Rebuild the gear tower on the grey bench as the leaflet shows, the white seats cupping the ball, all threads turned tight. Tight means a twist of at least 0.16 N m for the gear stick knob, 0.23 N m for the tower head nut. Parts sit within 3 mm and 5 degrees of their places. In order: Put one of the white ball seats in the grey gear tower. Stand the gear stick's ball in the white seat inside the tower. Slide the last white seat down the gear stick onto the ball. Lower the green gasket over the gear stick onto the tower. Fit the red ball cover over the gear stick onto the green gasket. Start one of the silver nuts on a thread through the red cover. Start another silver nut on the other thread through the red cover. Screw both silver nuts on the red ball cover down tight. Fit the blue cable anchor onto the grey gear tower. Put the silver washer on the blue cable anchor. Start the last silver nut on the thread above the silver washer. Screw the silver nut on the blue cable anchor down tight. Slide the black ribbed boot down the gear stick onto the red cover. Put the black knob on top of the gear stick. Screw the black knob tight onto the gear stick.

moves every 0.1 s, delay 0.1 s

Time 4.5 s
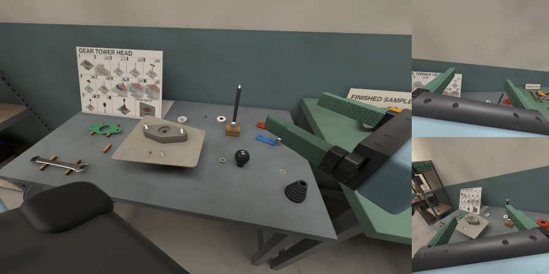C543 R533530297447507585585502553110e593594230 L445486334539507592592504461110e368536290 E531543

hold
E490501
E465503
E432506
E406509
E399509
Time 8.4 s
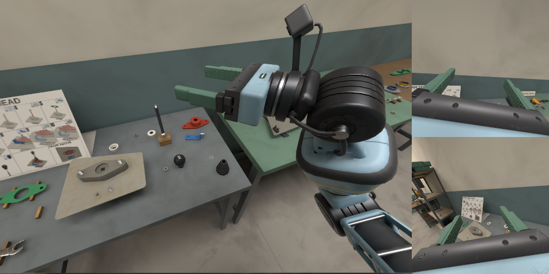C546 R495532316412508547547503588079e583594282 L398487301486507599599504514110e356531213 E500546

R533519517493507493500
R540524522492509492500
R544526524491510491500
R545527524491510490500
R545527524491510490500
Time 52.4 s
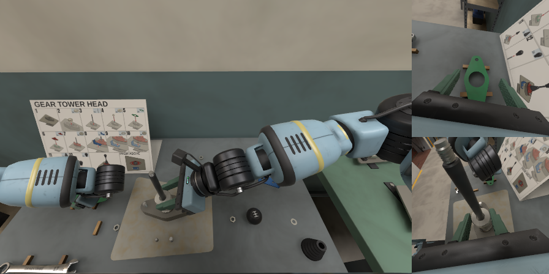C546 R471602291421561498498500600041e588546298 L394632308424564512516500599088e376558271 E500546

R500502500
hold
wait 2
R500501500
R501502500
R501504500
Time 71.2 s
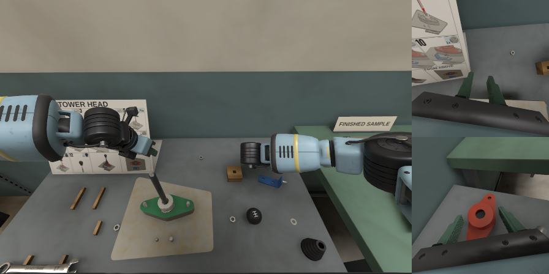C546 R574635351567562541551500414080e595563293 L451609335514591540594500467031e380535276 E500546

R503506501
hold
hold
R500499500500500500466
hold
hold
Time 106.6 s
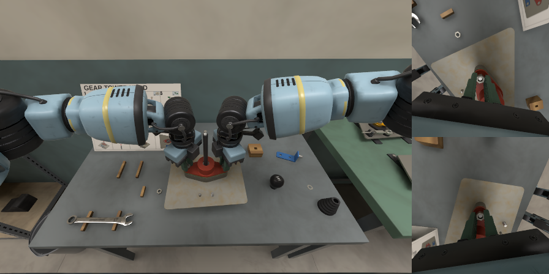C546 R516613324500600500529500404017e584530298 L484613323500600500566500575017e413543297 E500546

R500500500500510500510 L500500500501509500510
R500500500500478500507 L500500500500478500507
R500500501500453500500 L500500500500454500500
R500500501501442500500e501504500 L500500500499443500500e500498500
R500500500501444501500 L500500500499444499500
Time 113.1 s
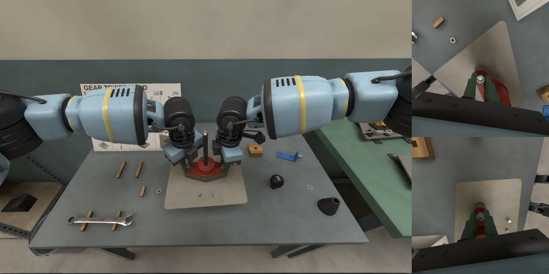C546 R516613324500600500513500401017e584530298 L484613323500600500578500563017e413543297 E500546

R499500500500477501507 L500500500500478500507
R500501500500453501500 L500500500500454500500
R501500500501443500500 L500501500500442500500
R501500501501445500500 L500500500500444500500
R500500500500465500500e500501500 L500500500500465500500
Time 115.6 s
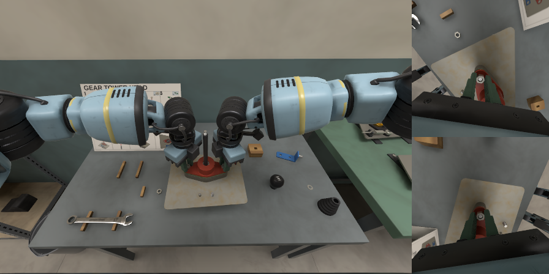C546 R516613324500600500529500404019e584531298 L484614323500600500567500574019e414543297 E500546

R500500500500509500510 L500500500501509500510
R500500500500478500505 L500500500500478500505e500496500
R500500500500454500500 L500500500500454499500
R500500501500442500500 L501500500500442499500
R500500501501444501500 L500500500500444500500
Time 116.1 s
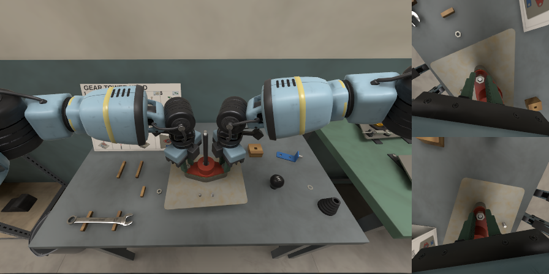C546 R516613323500600500551500414024e584531298 L484614323500600500547500588024e414542296 E500546

R500501500501465501500 L500500500499465500500
R500500499500491500490e498497500 L500500500500491500490
R500500500500522499500 L500500500500522500500
R500500500499547499500 L500500501500547500500
R500500500499558500500 L500500501501558500500e500498500
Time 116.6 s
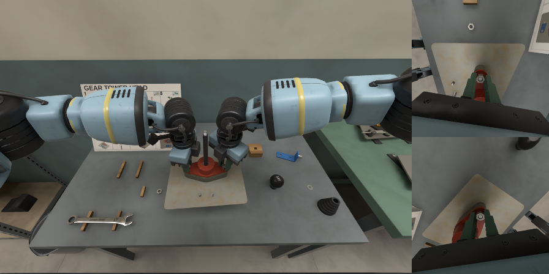C546 R516613324500600500573500432018e585532298 L485614322500600500520500598018e414543297 E500546

R500500500499555500500 L500500501501555500500
R500500500500535499500 L500500501501535500500
R500500500500509499510 L500500501500509500510
R499500500500478500506 L500500501500478500506
R500500501500454501500 L500500500500454500500
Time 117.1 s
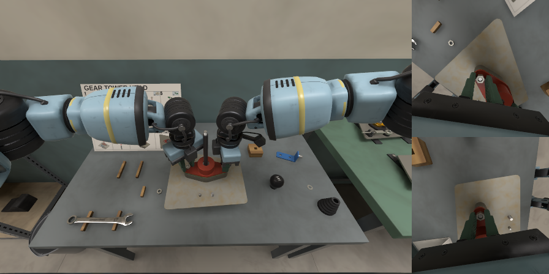C546 R516613324500600500515500401025e584530298 L485614323500600500577500564028e414543297 E500546

R501500500500443501500e502504500 L500500499500443500500e500498500
R500500500501445501500 L500500500500444500500
R499500500501464500500 L500500500500464500500
R500501500500490500489 L500501500500491500489
R500500500500522500500 L500500500500523500500
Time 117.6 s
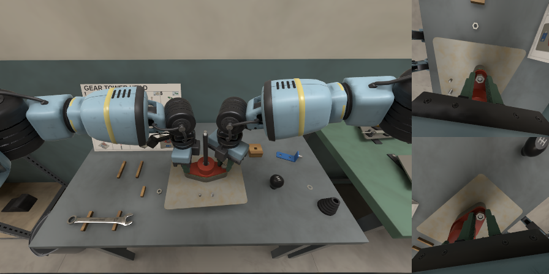C546 R516613324500600500582500442018e585533298 L485614323500600500507500600018e414543297 E500546

R500500500500547500500 L500500501500547500500
R500500500499558499500e497493500 L500500501500557500500e500498500
R500500500499555499500 L500500501501555500500
R500500500500535499500 L500500501501535500500
R500500500500510500510 L500500501500509500510
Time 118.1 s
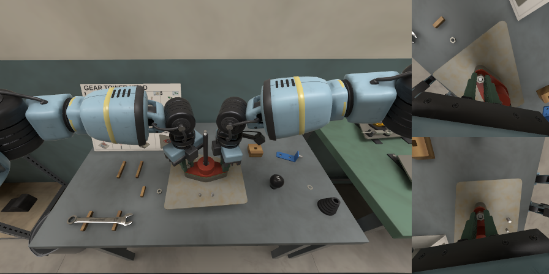C546 R516613324500600500513500401017e584530298 L485614322500600500578500563017e414543297 E500546

R500500501500478500508 L500500501500478500507
R500500501500453500500 L500500500500454500500
R500500500500442501500e502504500 L500500499500443500500
R500500499500445501500 L500500500500445500500
R500500500501465501500 L500500500500464500500
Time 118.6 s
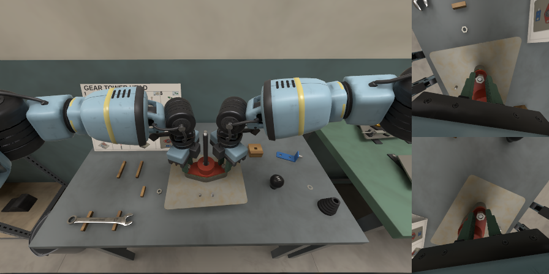C546 R516613324500600500561500421025e585532298 L485614323500600500537500593024e414543296 E500546

R500501500500491500489 L500501500500490500490
R500500500500522500500 L500500500500522500500e500497500
R500500500500547499500 L500500501500547500500
R500500500499558499500 L500500501500558500500
R500500500499555499500 L500500501501556500500
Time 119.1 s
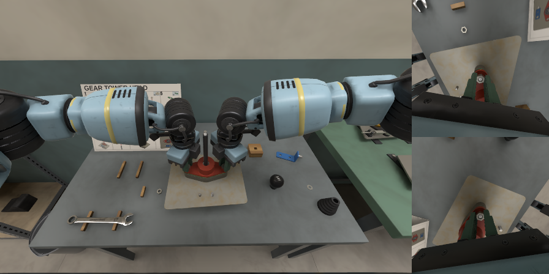C546 R516613324500600500548500412017e585532298 L484614323500600500549500587017e414543297 E500546

R500500500500535500500 L500500501501535500500
R500500500500509500510e498496500 L500500501500509500507
R500500501500478500507 L500500501500478500500e500497500
R500500501500454500500 L500500500500454500500
R500499500501443501500 L500499499500443499500
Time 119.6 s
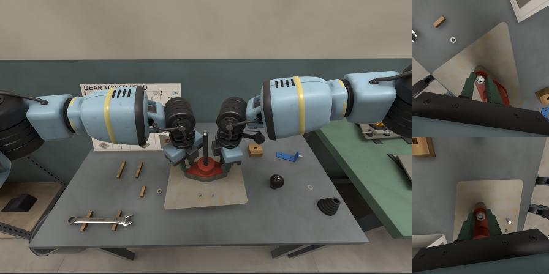C546 R516613324500600500532500405024e584530298 L484614323500600500565500576024e414543297 E500546

R500500499501444501500 L500501499499444499500
R500500500500464500500 L500500500499464500500
R500500500500487500500
L500500500500498500500
hold
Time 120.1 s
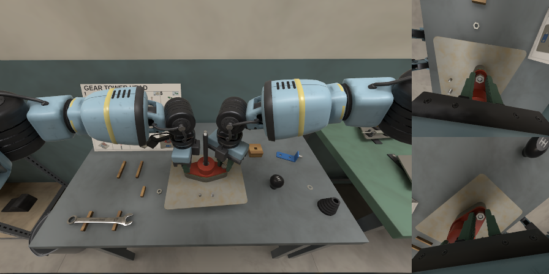C546 R516613324500600500582500443024e585533298 L485614323500600500506500600024e414544296 E500546

R500500500500500500500
hold
R500500500500504500490 L500500500500504500490
R500500500500524500500 L500500500500525500500e500497500
R500500500500547499500e497494500 L500500500501547500500
R500500500499558499500 L500500501501557500500
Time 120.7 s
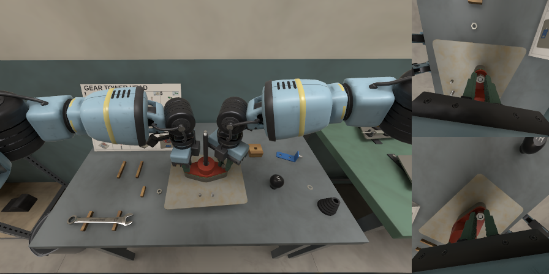C546 R516613324500600500573500432018e585533298 L484614323500600500520500598017e414543297 E500546

R500500500499555499500 L501500501501555500500
R500500500499535500500 L501500500501535500500
R499500500500509500510 L500500500501510500507
R499500500500478500507e499499500 L500500500500478500500
R499500501500453501500 L500500500500453500500
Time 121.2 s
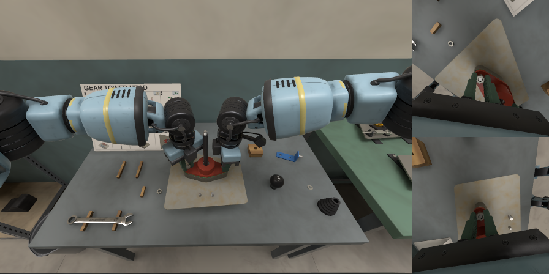C546 R516613323500600500510500401017e584531298 L484614323500600500580500560022e413543296 E500546

R500500500500442501500 L500500500499443500500e500498500
R500500500501444501500 L500501500499445499500
R500501500501465501500 L500500501500464500500
R500500500500491500490 L500500500500490500490
R500500500500522500500e498496500 L500500500500522500500
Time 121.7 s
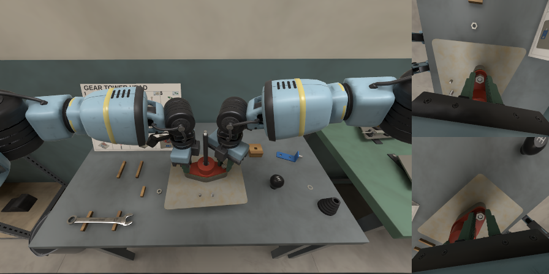C546 R516613324500600500581500441024e585533298 L484614323500600500508500600024e414543296 E500546

R500500500500547499500 L500500501501547500500
R500500500499558499500 L500500501501558500500
R500500500499556499500 L500500501501556500500e501497500
R500500500499535500500 L500500501501535500500
R500500500500509500510 L500500501500509500510
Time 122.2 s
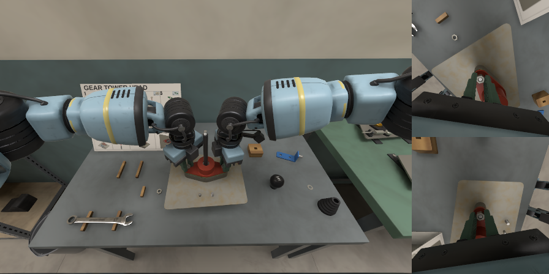C546 R516613323500600500529500404019e584531298 L484614322500600500567500575017e414543296 E500546

R500500501500478500505 L500500500500478500507
R500500501500453500500e501502500 L500500500500453500500
R500500500500442501500 L500500500500442500500
R500500499501445501500 L500500500500445500500
R501500500501465500500 L500500500500465500500
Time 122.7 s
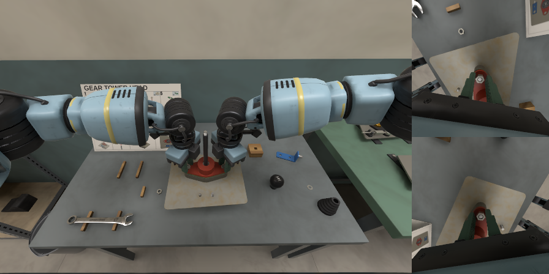C546 R516613324500600500552500414024e585532298 L484614323500600500546500589024e414543296 E500546

R500500500500491500490 L500500500500491500490
R499500500499522500500 L500500500500522500500
R500500500499547500500 L500500501500547500500e500498500
R500500500500557499500e496492500 L500500501500558500500
R500500500499556499500 L500500501501556500500
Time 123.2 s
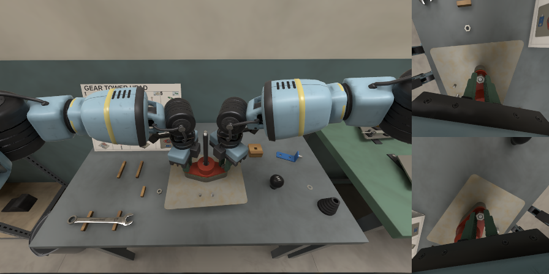C546 R516613324500600500566500425017e585533298 L484614323500600500529500596017e414543297 E500546

R500500500499535499500 L500500500501535500500
R500500500500509500510 L500500500500509500510
R500500501500478500507 L500500500500477500507
R500500500500454500500 L500500500500453500500e501498500
R500500500501442501500 L500500500500443500500
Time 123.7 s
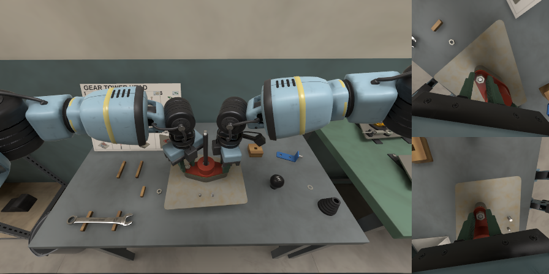C546 R516613323500600500515500401026e584531298 L484614322500600500577500564027e414543296 E500546

R500500500501444501500 L500500500500445499500
R501501500500465500500e500500500 L501501500499465499500
R500500500500491500490 L500500500500491500490
R499500500500522500500 L500500500500522501500
R500500500500547500500 L500500501500546500500e500497500
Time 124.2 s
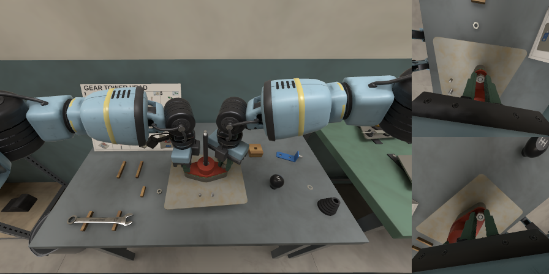C546 R516613324500600500581500441018e585532298 L485614322500600500508500600017e414543296 E500546

R500500500499558499500 L500500501501557500500
R500500500499555499500 L500500501501556500500
R500500500500535500500 L500500501500535500500
R500500500500509500507 L500500501500509500510
R500500501500478500500 L500500501500478500507
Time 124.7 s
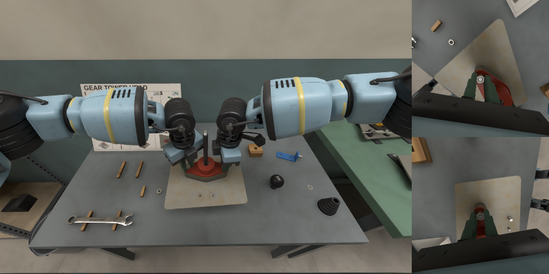C546 R516613324500600500510500401017e584530298 L485614323500600500580500560017e414543297 E500546

R500500501500453500500 L500500500500454500500
R500500500500442501500e502504500 L500500499500442500500e500498500
R500500500501445501500 L500500500500444500500
R500500500501465501500 L500500500500465500500
R500501499500491500490 L500501500499491500490
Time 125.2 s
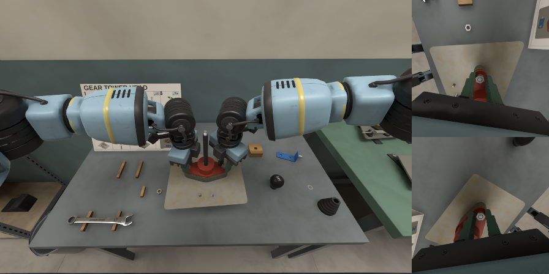C546 R516613324500600500575500434024e585532298 L484614323500600501517500599024e414543297 E500546

R500500500500522499500 L500500500500523500500
R500500500499547499500 L500500501501547500500
R500500500499558499500e497493500 L500500501501558500500e500498500
R500500500500556499500 L500500501500555500500
R500500500500535499500 L500500501500535500500
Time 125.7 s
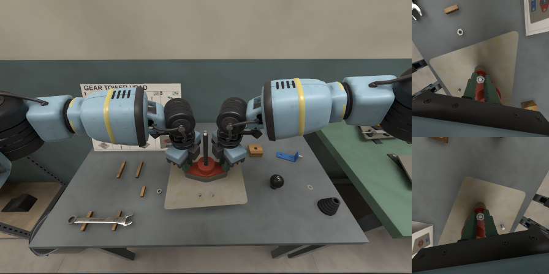C546 R516613323500600500539500408017e584531298 L484614322500600500559500581017e414543296 E500546

R500500500500509500510 L500500500501509500510
R500500501500478501507 L500500500500478500507
R500500501500454501500 L500500500499454500500
R500500500500443500500 L500500500499443500500e501498500
R500500499501444500500 L500500500500444500500
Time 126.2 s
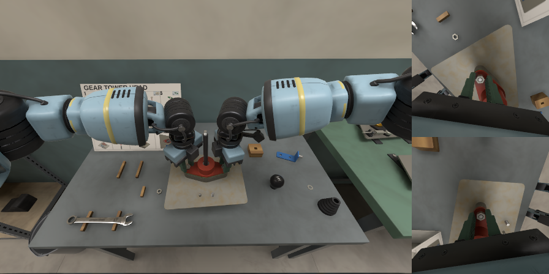C546 R516613324500600500542500409024e585532298 L484614323500600500556500583024e414543296 E500546

R500500500501465501500 L500500500500465500500
R501501500500487500500 L500501499500487500500
R500500500
R499500500500500500500
R500500500500504500490 L500500500500504500490
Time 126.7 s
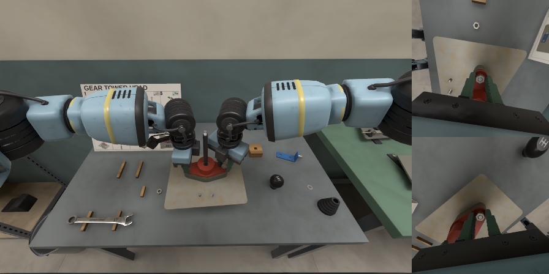C546 R516614324500600500582500443024e585534298 L484614323500600500506500600024e414543297 E500546

R500500500500524500500e498495500 L500500500500524500500
R500500500499547499500 L500500500500546500500
R500500500499558499500 L500500501501558500500
R500500500500555499500 L500500501501555500500e501498500
R500500500500535500500 L500500501500535500500
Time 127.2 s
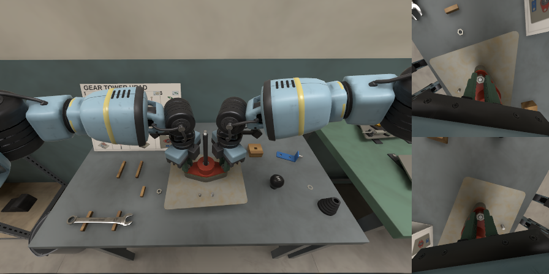C546 R516613323500600500548499413017e584531298 L484614322500600500549500587017e413543296 E500546

R500500500500509500510 L500500501500509500510
R500500500500478500507 L500500500500478500507
R499500500500454501500 L500500500500454500500
R500500500500443501500e502503500 L500500500500443500500
R501500500501444501500 L500500500500444500500
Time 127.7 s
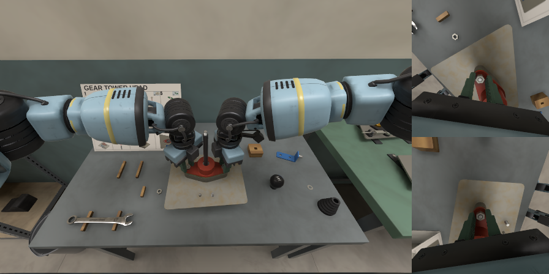C546 R516614324500600500542500409024e585532298 L485614323500600500556500583024e414543296 E500546

R500499500501465500500 L500500500500464500500
R500500500500491500490 L500500500500491500490
R499500501500522500500 L500500500500523500500e501497500
R500500500499547500500 L500500501500547500500
R500500500499558499500 L500500501500557500500
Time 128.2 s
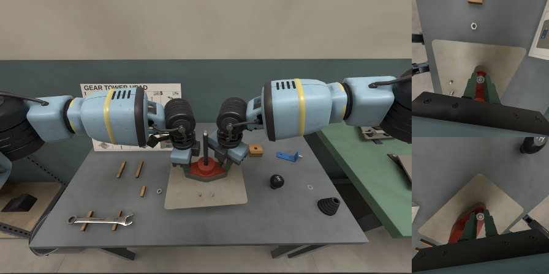C546 R516613324500600500579500438017e585532298 L485614322500600500512500599017e414543297 E500546

R500500500499556499500 L500500501500555500500
R500500500500535499500 L500500500501535500500
R500500500500509500510 L500500500501510500507
R500500501500478500507 L500500500500478500500e500496500
R500500501500453500500 L500500500499453500500
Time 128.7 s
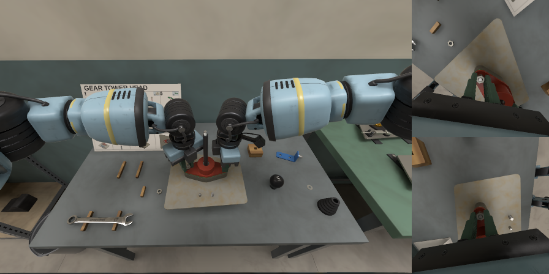C546 R516614324500600500510500401019e584531298 L484615323500600500579500561022e413544296 E500546

R500500500500442501500e502503500 L500500500499443500500
R501500500501445501500 L500500500500445500500
R500500500501465500500 L500499500500465500500
R500500499500491500490 L500499500500491500490
R499500500500522500500 L500500500500522500500
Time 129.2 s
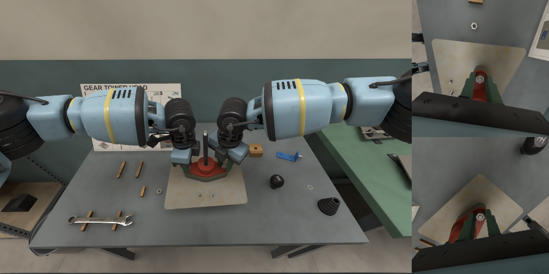C546 R516613324500600500581500441024e585533298 L484614323500600500508500600024e414543297 E500546

R500500500499547500500 L500501501501546500500
R500500500499558499500 L501501501501558500500e500498500
R500500500499556499500 L501500501500556500500
R500500500500535499500 L501500500500536500500
R500500500500509500510 L500500500500509500510
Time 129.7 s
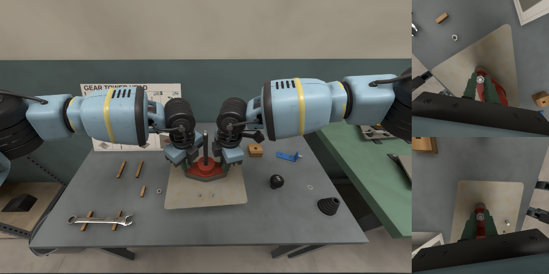C546 R516613324500600500529500404017e584531298 L484614323500600500566500575017e414543297 E500546

R500500500500478500507e499499500 L500500500500478500507
R500500500500454500500 L500500500500453500500
R500500500500442501500 L500500500500442499500
R500501500500444501500 L501500500500445499500
R500500501501465501500 L501500501500465500500
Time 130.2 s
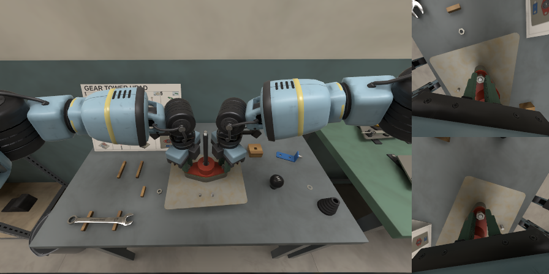C546 R516614324500600500551500414024e585533298 L484614323500600500546500589017e414544297 E500546

R500500500501491500490 L500501500500491500490
R500500500500522499500e498495500 L499501500500522500500e500497500
R500500500499547499500 L499501501500546500500
R500500500499558500500 L500500501501558501500
R500500500499555500500 L500500501501556501500
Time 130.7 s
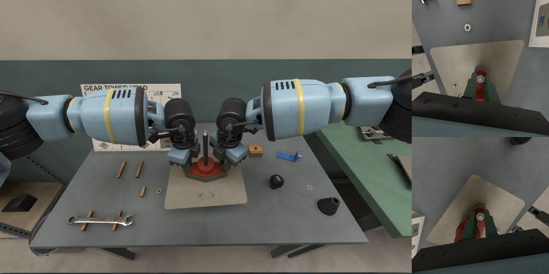C546 R516614324500600500566500425017e585532298 L485614323500600500529500596017e414543297 E500546

R500500500500535499500e497494500 L500500501500535500500
R500500500500509499507 L500500501500509500510
R500500500500478500500 L500500501500478500507e500497500
R500499501500454501500 L500500500500453500500
R500500501500443501500 L500500500500442499500
